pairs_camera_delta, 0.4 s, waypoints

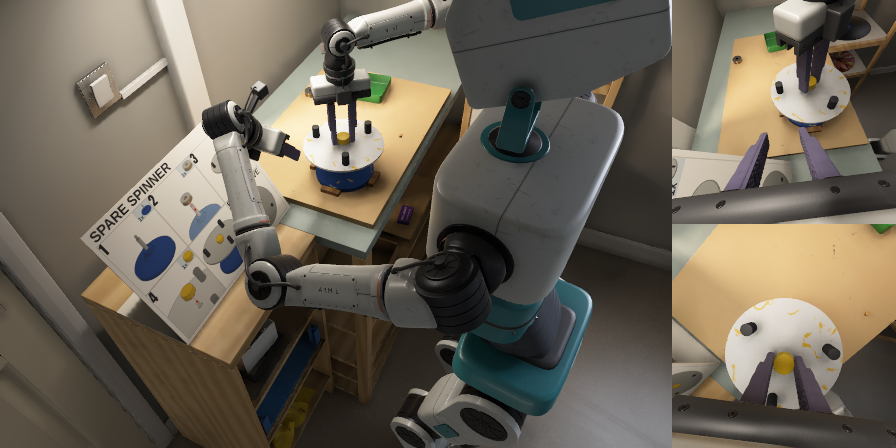R 17 -212 1268, 5 67 74, 98 -18 10, 33. L -118 -164 1172, 32 8 94, 90 30 -33, 50. Base. Camera 1783, -5 -67 -74

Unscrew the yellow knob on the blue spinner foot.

R: position x=+1 y=+0 z=+0 rotation rx=-2.5 ry=-34.6 rz=-38.1 grip=-15 | L: position x=+0 y=-1 z=+0 rotation rx=-0.1 ry=-0.1 rz=-0.1 | base forward=+0 left=+0 turn_left=-0.1
